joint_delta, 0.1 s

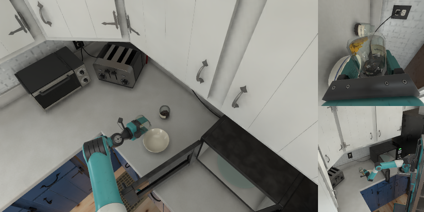R joints -22 83 75 69 -12 -40, 824 -132 127, 64 -72 -26, 34 -3 94, 65. Torso joints 909. Camera 255 -249 1205, 54 3 -84, 3 -100 -2

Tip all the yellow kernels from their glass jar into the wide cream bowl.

R522499510505518624485
